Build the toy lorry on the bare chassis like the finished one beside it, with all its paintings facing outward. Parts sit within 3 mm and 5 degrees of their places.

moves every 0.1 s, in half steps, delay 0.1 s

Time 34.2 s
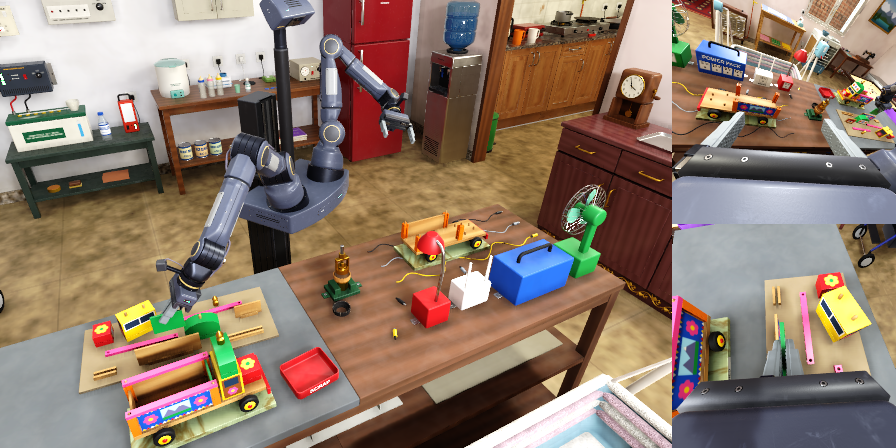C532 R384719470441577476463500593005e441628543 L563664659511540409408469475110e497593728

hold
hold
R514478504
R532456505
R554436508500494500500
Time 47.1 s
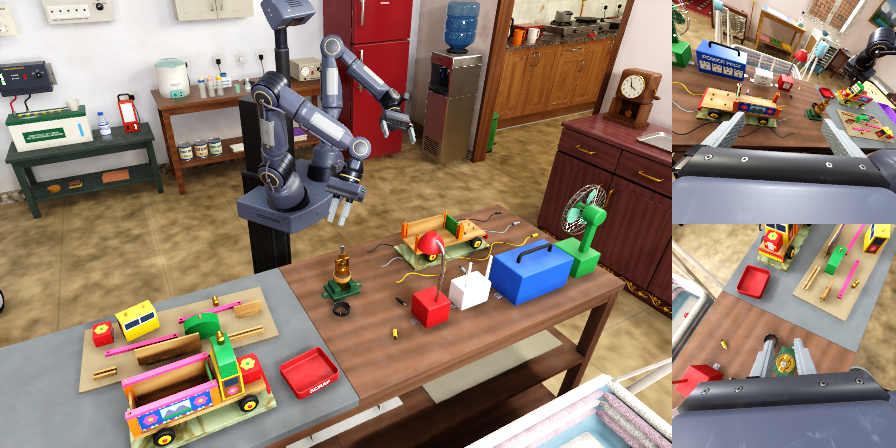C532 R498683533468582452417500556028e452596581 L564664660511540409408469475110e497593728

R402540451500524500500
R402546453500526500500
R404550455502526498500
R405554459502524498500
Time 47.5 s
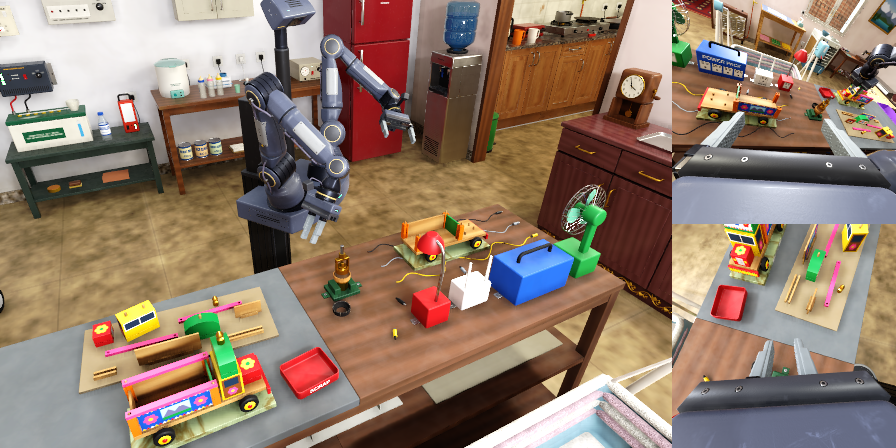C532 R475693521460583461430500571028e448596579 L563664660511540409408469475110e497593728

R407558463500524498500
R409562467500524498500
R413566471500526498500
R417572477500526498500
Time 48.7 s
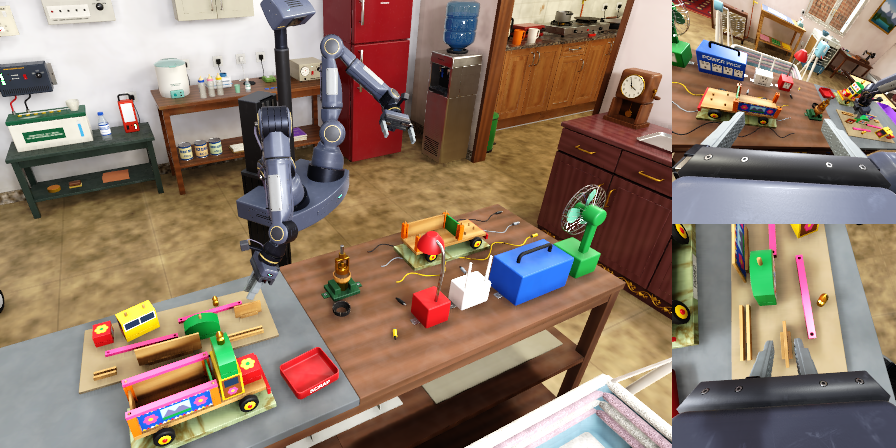C532 R433731509450585480463500593028e458612557 L563664659511540409408469475110e497593728

hold
hold
hold
R498512500
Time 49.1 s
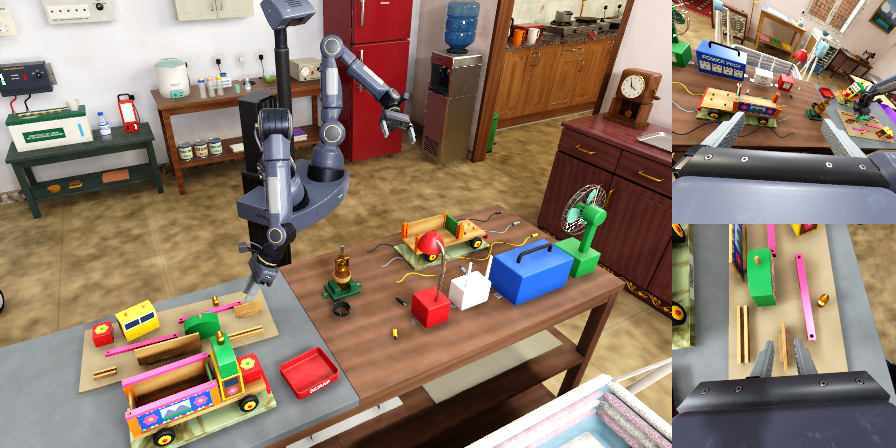C532 R432732509450585480462500593028e458613556 L563664659511540409408469475110e497593728

R496530498
R490546496
R486550496
R486542496500500498500
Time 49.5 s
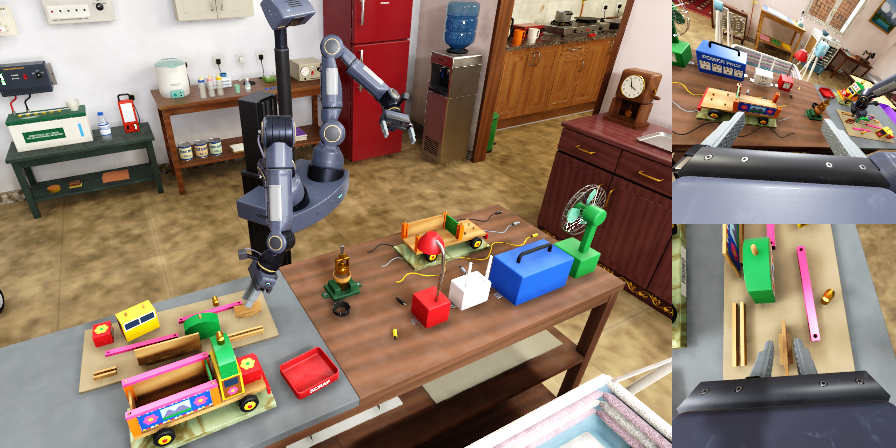C532 R431739508450585480462500593028e460617553 L563664659511540409408469475110e497593728

R490526498
R494512500
hold
R500498502
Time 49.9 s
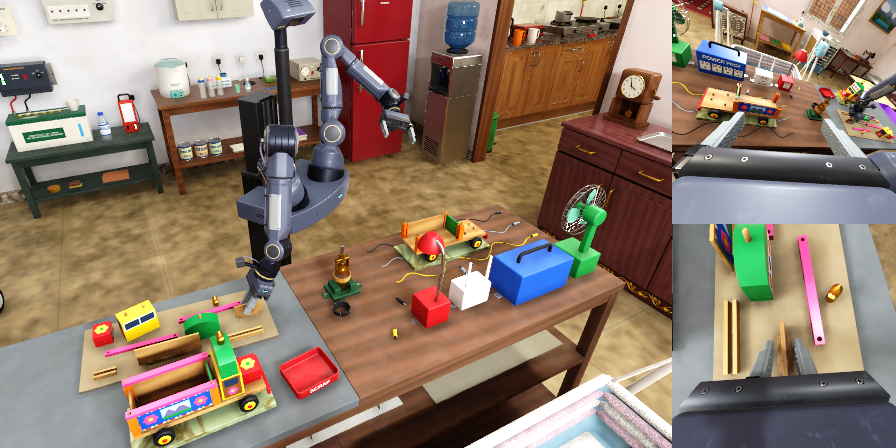C532 R429745508451585480462500593028e462622548 L563664659511540409408469475110e497593728

R500496502500500500472
hold
hold
hold
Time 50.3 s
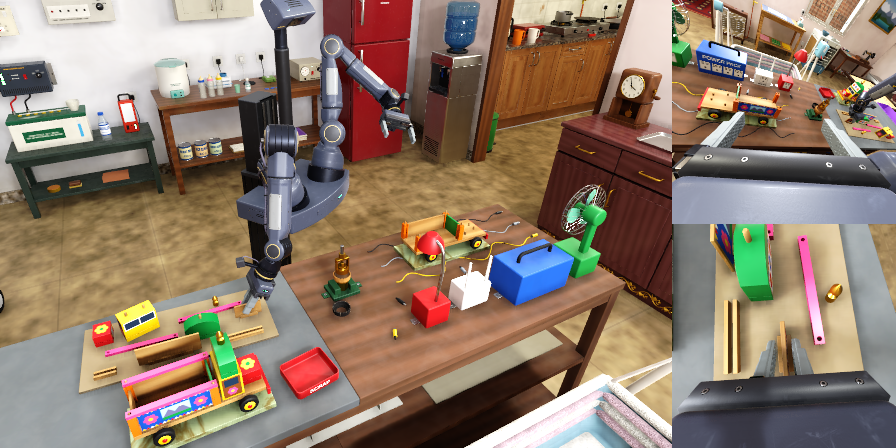C532 R430744508451585480462500593014e462622549 L563664659511540409408469475110e497593728

hold
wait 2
R498490502
R498480502
R500466502
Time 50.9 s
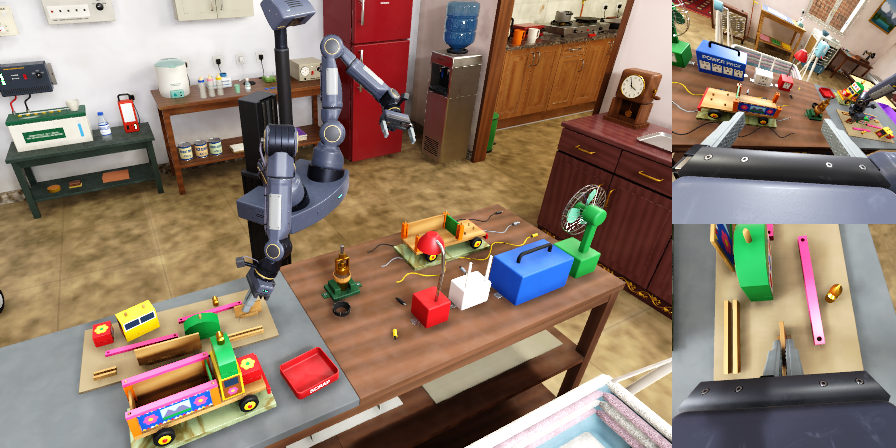C532 R430744508451585480462500593005e462621549 L563664659511540409408469475110e497593728

R500456502
R500456500
R498462502
R498476502
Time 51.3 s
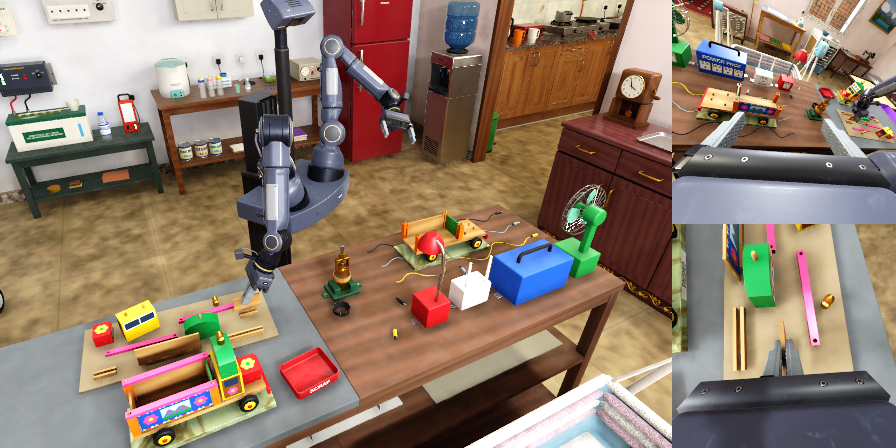C532 R430735508451585480462500593005e457614554 L563664659511540409408469475110e497593728

hold
hold
hold
hold
R508478500
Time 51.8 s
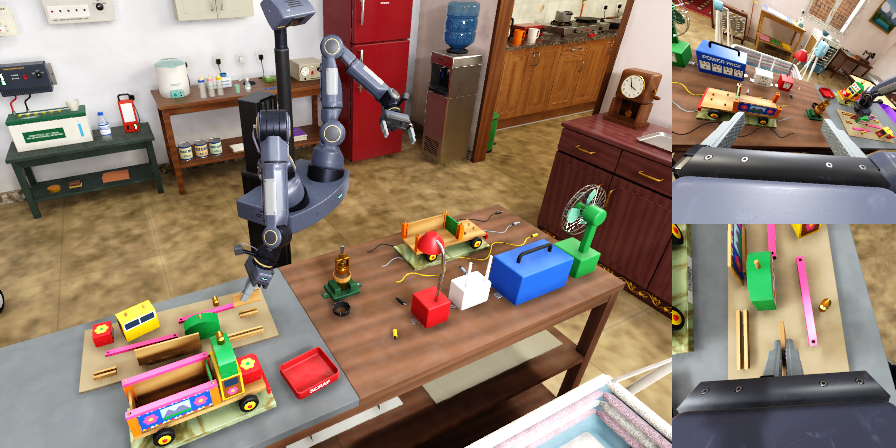C532 R430733508451585480462500593005e457614555 L563664659511540409408469475110e497593728

R518454497
R532432497498492500500
R542420499500484500500
R554410500500476500500
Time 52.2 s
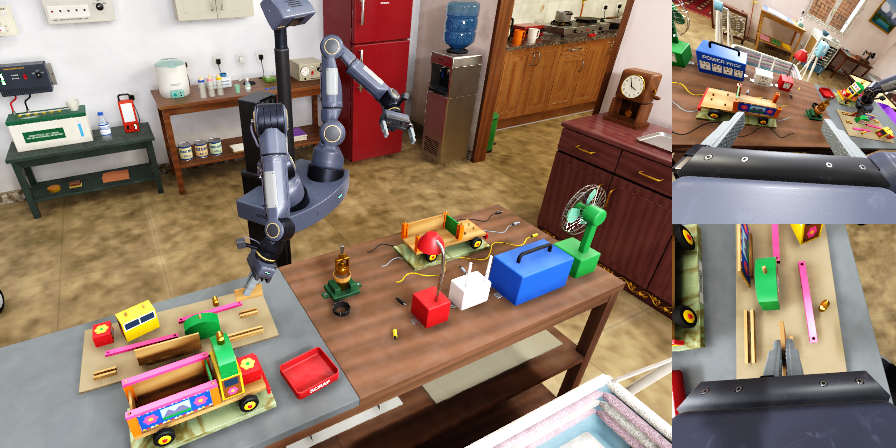C532 R433725507451585479460500592005e454609560 L563664659511540409408469475110e497593728

R562410504500474500500
R568412510500472500500
R575418515500472500500
R583422519500472500500
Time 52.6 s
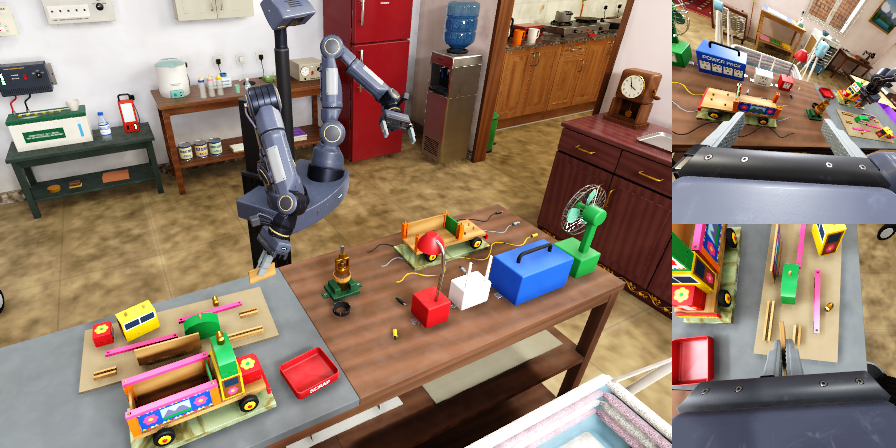C532 R448704508457585469442500581005e446598576 L563664659511540409408469475110e497593728

R583430523500474500500
R589434527500472500500
R591442531500472500500
R595446535500472500500
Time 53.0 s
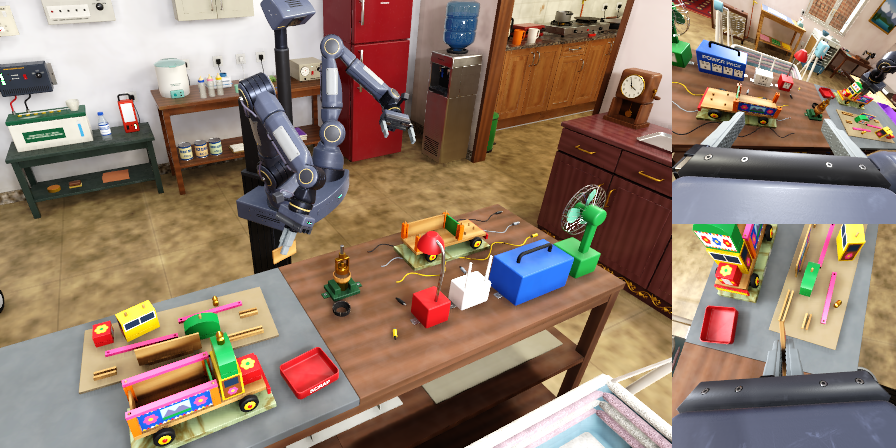C532 R464691512463585462428500570005e442596581 L563664660511540409408469475110e497593728

R593452537502472500500
R595458541502472500500
R600462545500472500500
R602468547500472500500
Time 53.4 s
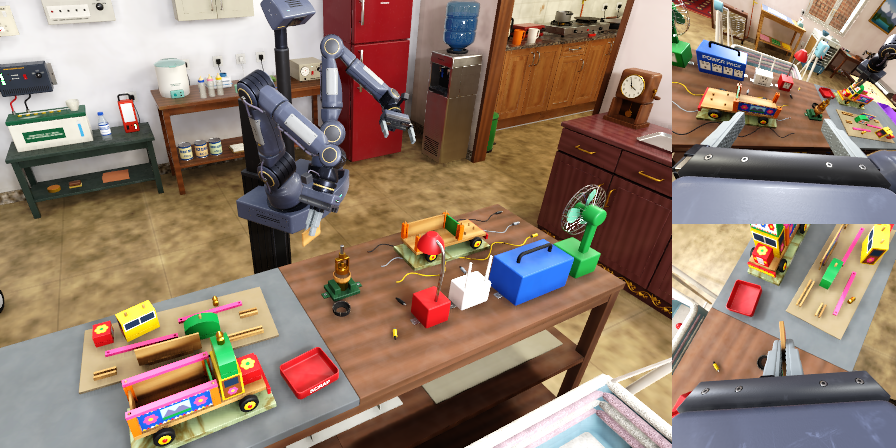C532 R487680521473585455414500551005e443595583 L563664660511540409408469475110e497593728

R600474549500472500500
R600480551500472500500
R600484553500472500500
R598490555500472498500
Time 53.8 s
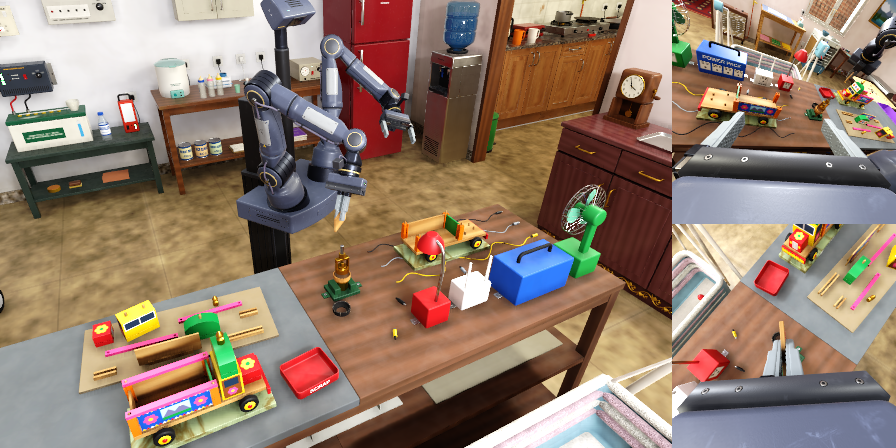C532 R509675532482585450406499533005e451595581 L563664660511540409408469475110e497593728

R598496557500472498500
R596502559500472500500
R598508561500472500500
R596514563500472498500
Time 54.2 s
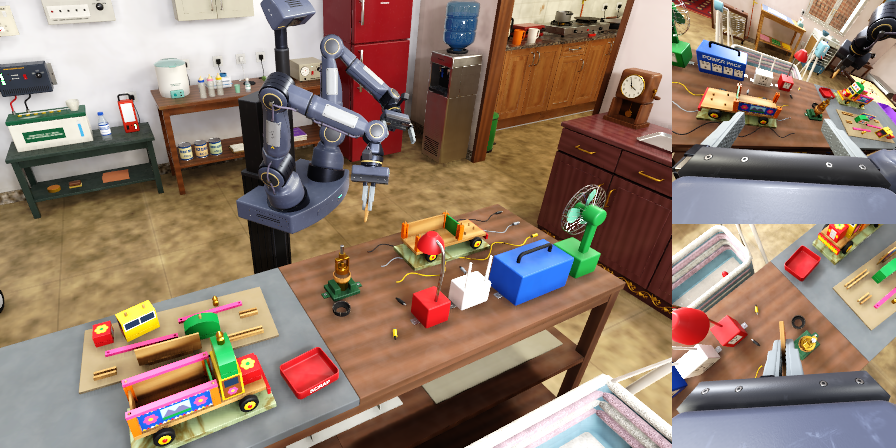C532 R527675542491585448401499516005e460597581 L563664660511540409408469475110e497593728

R592522563502472498500
R590530565502470500500
R584536565500470500500
R578546567500472498500
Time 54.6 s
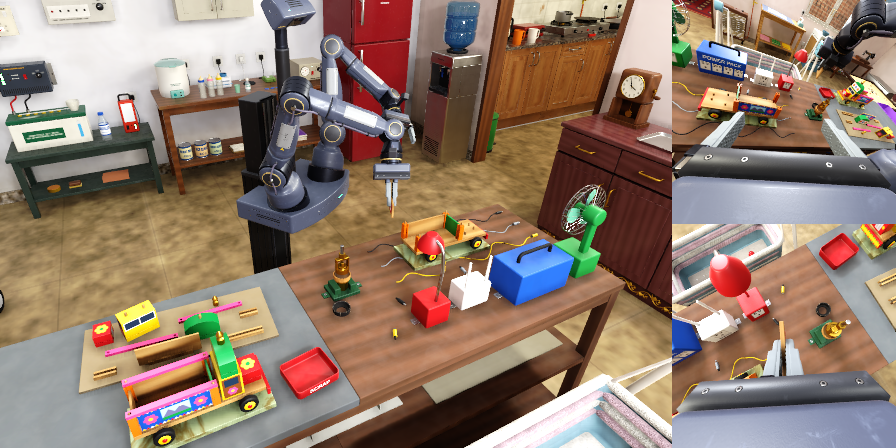C532 R547679555502585448400499495005e473600581 L564664660511540409408469475110e497593728

R574556568500472498500
R564564564500472500500
R556574562500472500500
R540574555500474498500
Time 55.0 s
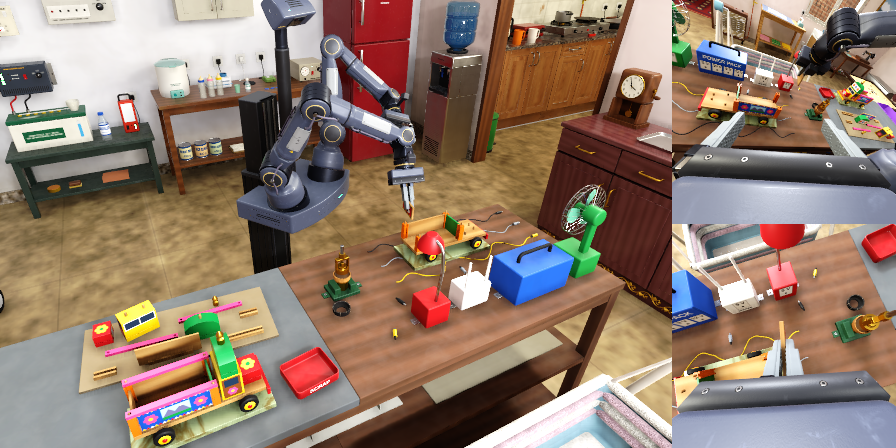C532 R563691569512585449403499475005e488605584 L564664660511540409408469475110e497593728

R528572547502476498500
R515562536502484500500
R507552528
R501538518
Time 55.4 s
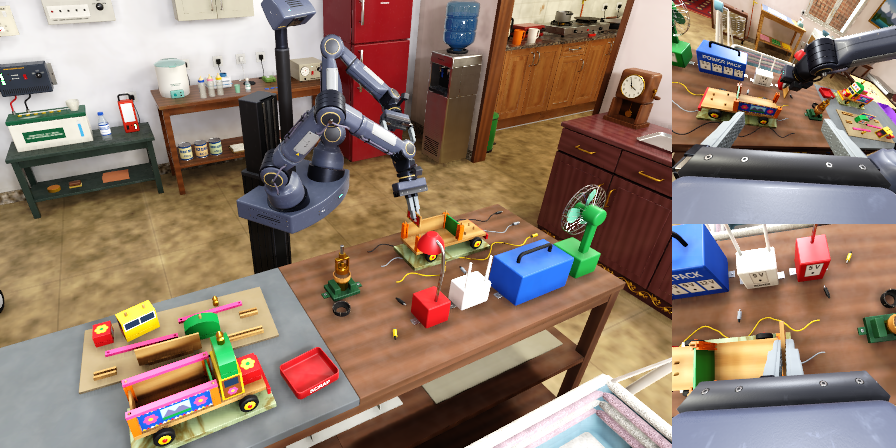C532 R570706579521585452409499460005e497611586 L564664660511540409408469475110e497593728

R498524510
R498512504
hold
hold
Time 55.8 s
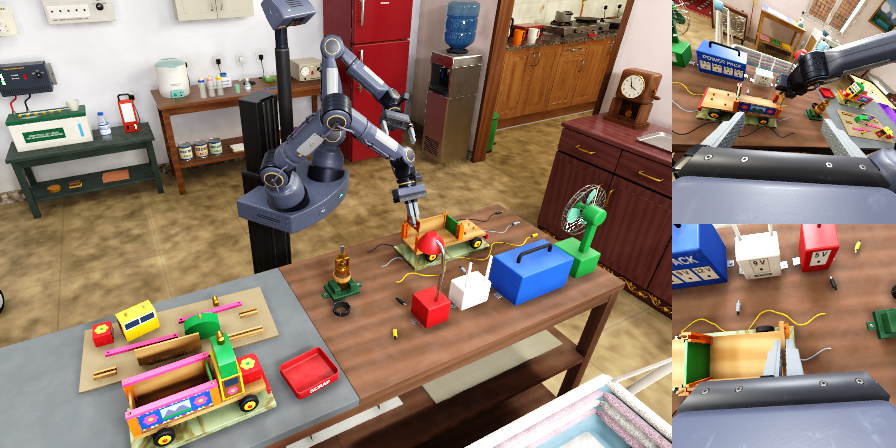C532 R571712582521585452409499459005e501614587 L564664660511540409408469475110e497593728

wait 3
R496498498
hold
R496498498
hold
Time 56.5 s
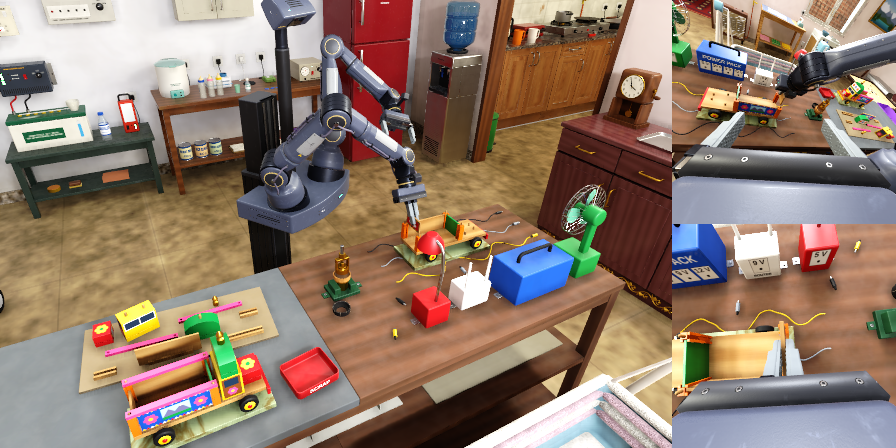C532 R571712582521585452409499459005e501614587 L564664660511540409408469475110e497593728

hold
R498500500
R496504502502500500500
R496508504504500500500
R496510504504500500500
R496510502
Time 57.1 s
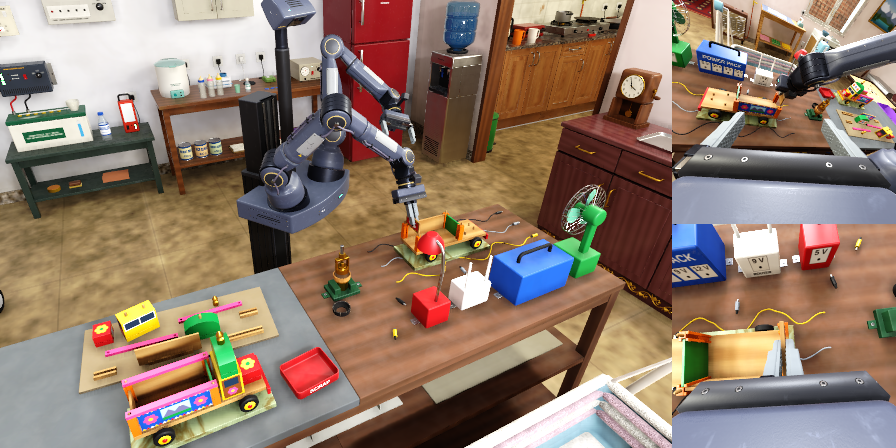C532 R570713582521586453409500459005e501614587 L564664660511540409408469475110e497593728

R498508498502500500500
R500506496
R500504498498500498500
R500508500494498496500
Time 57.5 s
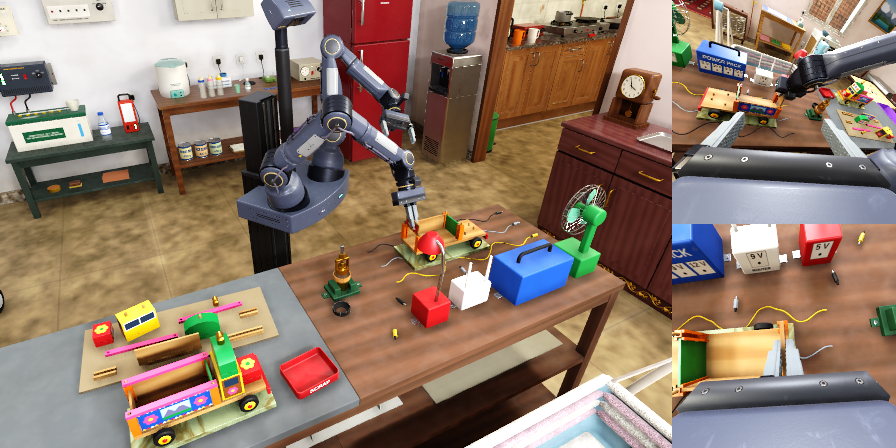C532 R570715582520587454409500459005e502615587 L563664660511540409408469475110e497593728

R498510500494498496500
R498510498494500496500
R496508500494500498500
R496510500496500498500
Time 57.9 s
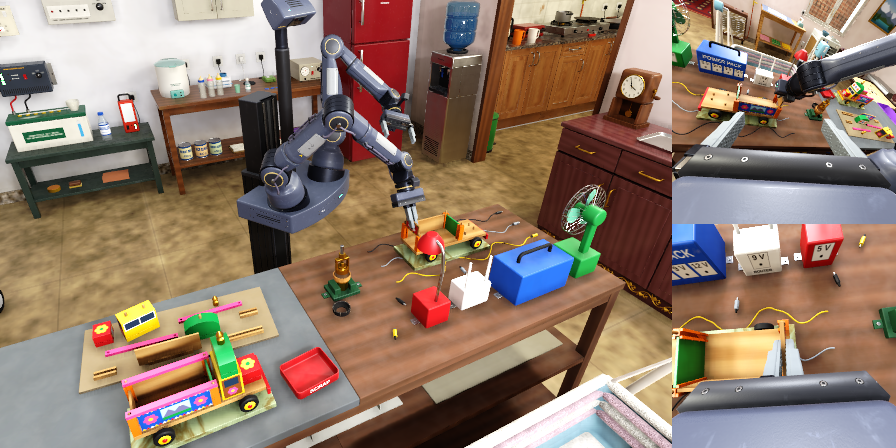C532 R570717583523584451409501459005e504615589 L564664660511540409408469475110e497593728

R498510500
R498510498
R498510498
R498510498
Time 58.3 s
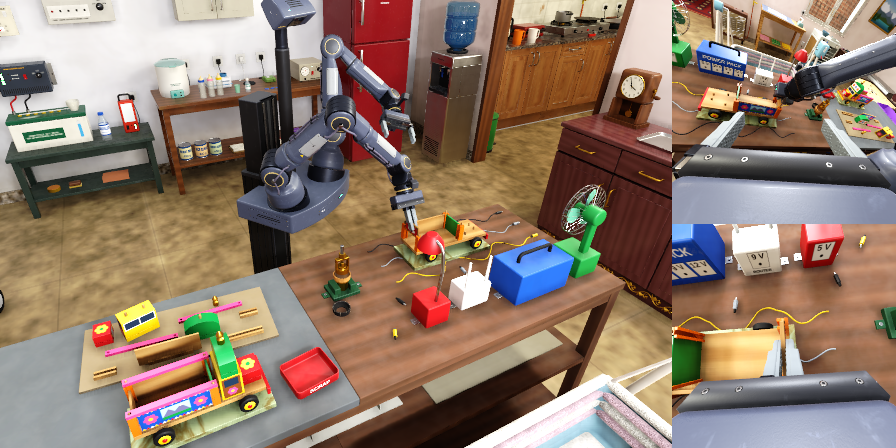C532 R570719583523583450409501459005e505616589 L564664660511540409408469475110e497593728

R498512498
R498512498
R498512498
R498512498
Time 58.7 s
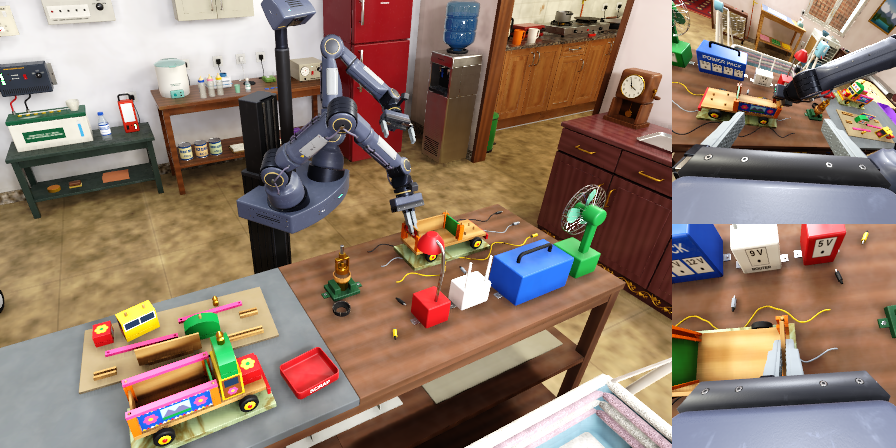C532 R570722583523583450409501459005e506617589 L564664660511540409408469475110e497593728

R498510498
R498510500
R498510500
R498512500
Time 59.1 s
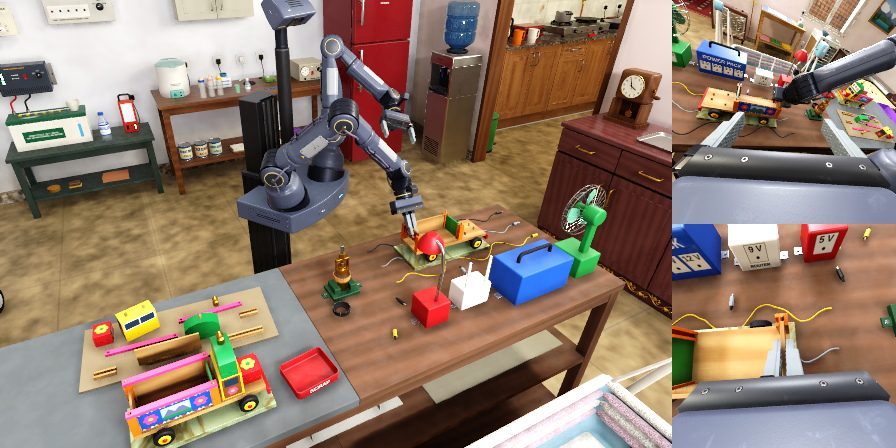C532 R570724583523583450409501459005e507618590 L564664660511540409408469475110e497593728

R498512498
R498510498
R498510498
R498510498
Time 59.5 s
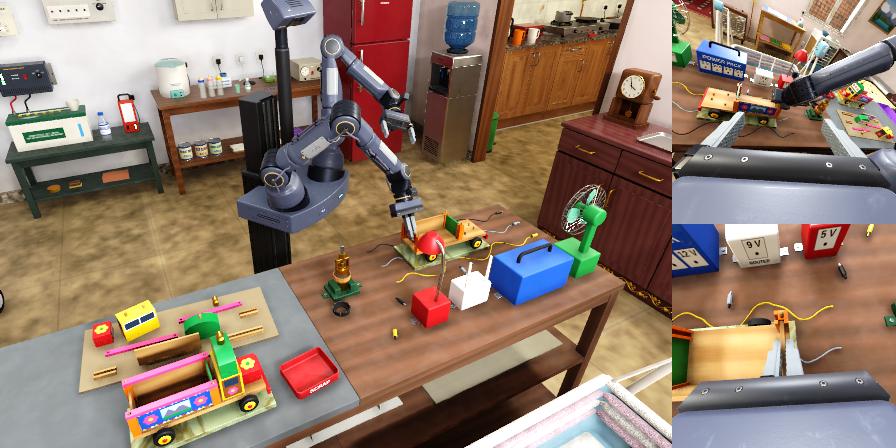C532 R570727583523583450409501459005e509620590 L564664660511540409408469475110e497593728

R498512498
R498512498
R498512498
R498510500
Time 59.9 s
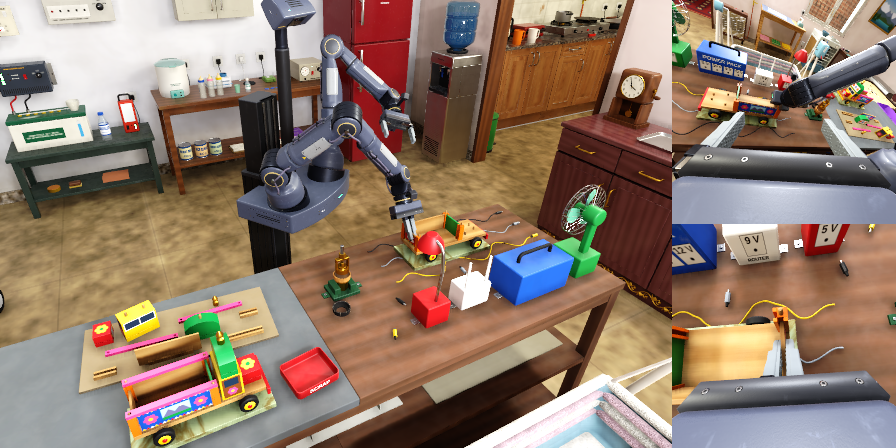C532 R570730583523583450409501459005e510622590 L564664660511540409408469475110e497593728

R498510500
R498512500
R498498500
hold
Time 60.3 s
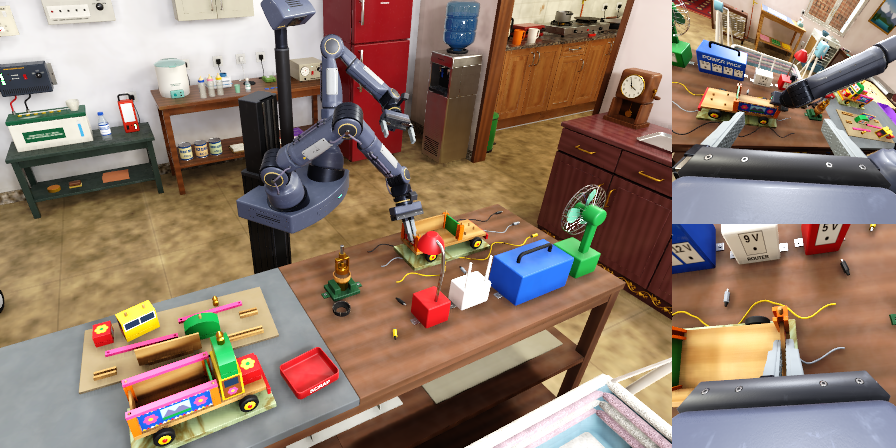C532 R570730582523583450409501459005e510622590 L564664660511540409408469475110e497593727

hold
hold
hold
hold
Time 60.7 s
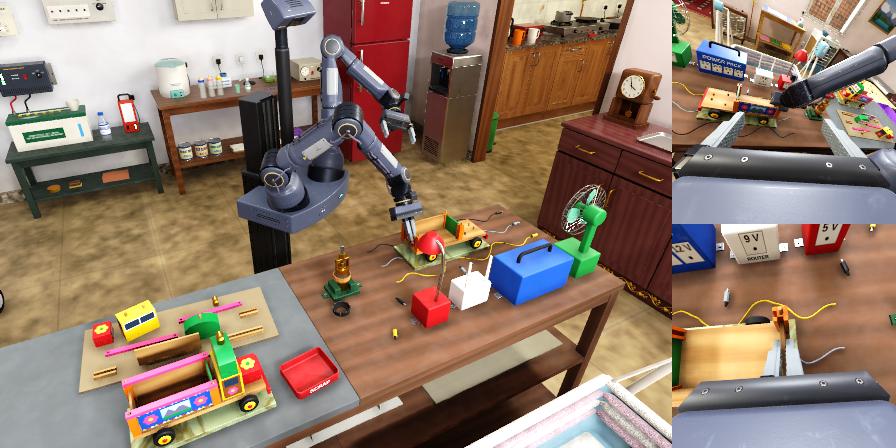C532 R570730582523583450409500459005e510622590 L564664660511540409408469475110e497593727

R498498500500500500512
hold
hold
hold
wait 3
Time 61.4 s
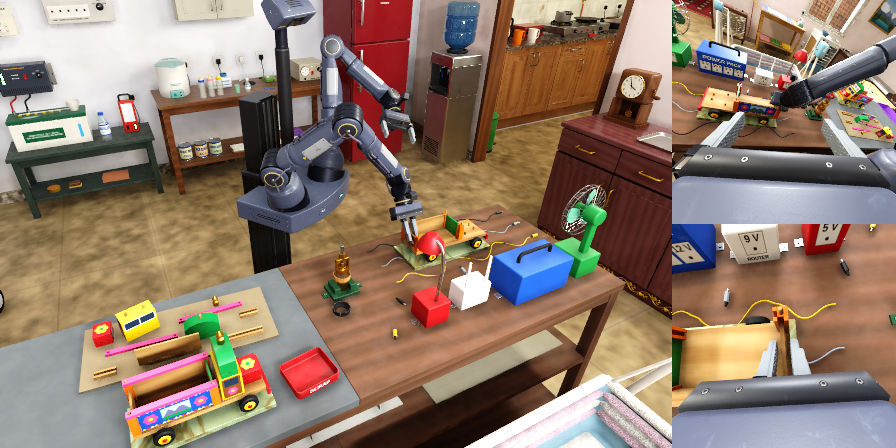C532 R570730582523583450409500459017e510622590 L564664660511540409408469475110e497593727

R496492502
R494480506
R492462512
R491444516
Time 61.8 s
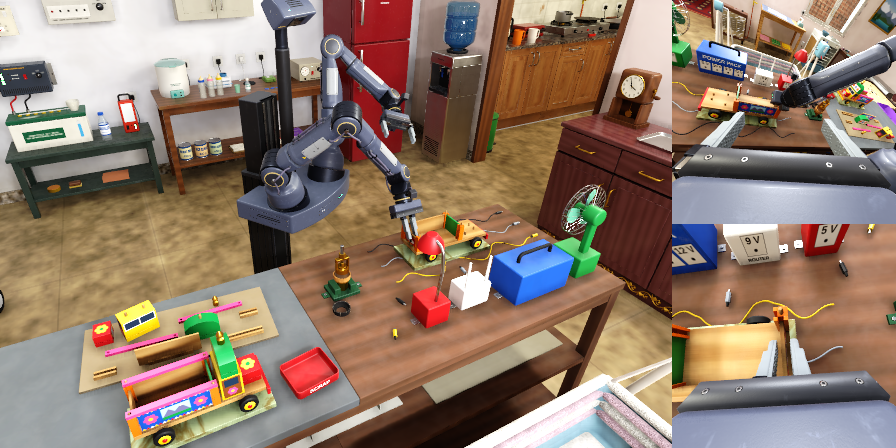C532 R570727583523583450409500459017e509621590 L564664660511540409408469475110e497593727

R485422519
R479406517500500500511
R466406489500504500500
R448422450500512500500
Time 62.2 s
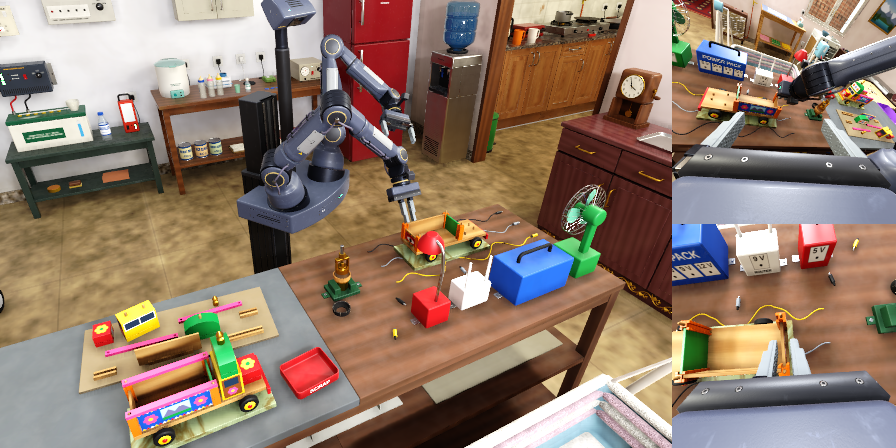C532 R567710587524583450409501459017e501612591 L564664660511540409408469475110e497593728

R433436422500518500500
R423446415498522500500
R417452417498524500500
R413454417498526500500
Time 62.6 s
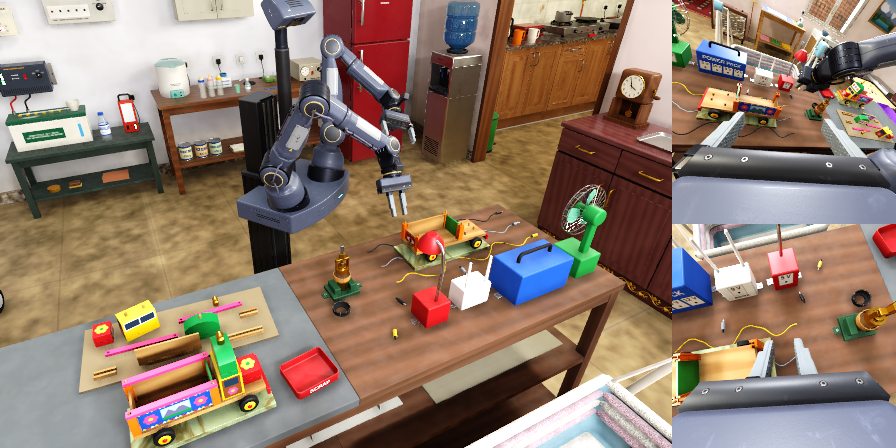C532 R553698571517583447404501471028e485603585 L564664660511540409408469475110e497593728

R413460421500526500500
R413464421500526502500
R411466423500526502500
R405468419498526500500
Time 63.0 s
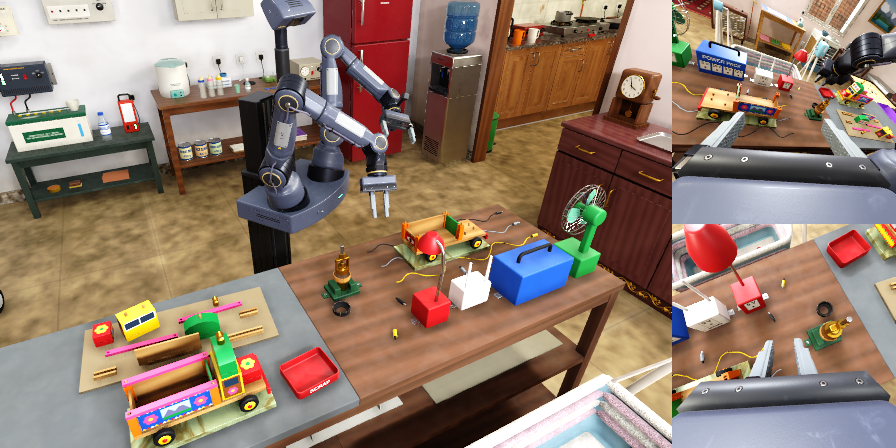C532 R535689554506583444401500489028e468598582 L564664660511540409408469475110e497593728

R403472421498526500500
R405474423498524500500
R403476425498526500500
R401478425498526500500
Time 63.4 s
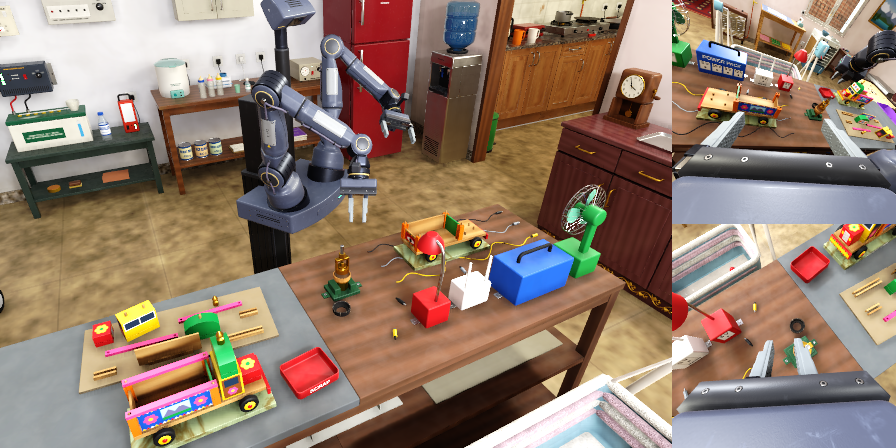C532 R515684538496582443400501507028e453595582 L564664660511540409408469475110e497593728

R401482427500526500500
R399486427500526500500
R399490427498524502500
R400492429498524502500
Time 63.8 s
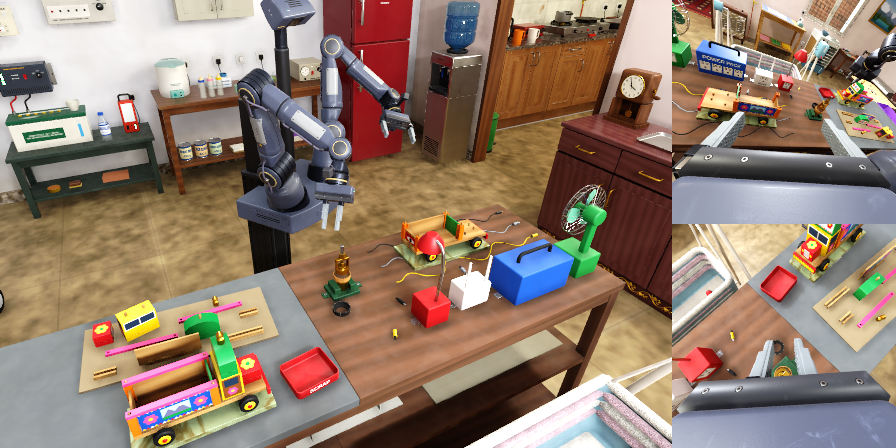C532 R494681522486582445403501526028e442594584 L563664660511540409408469475110e497593728

R398496431498526500500
R400498433498526500500
R396502433500526500500
R398506435500524500500
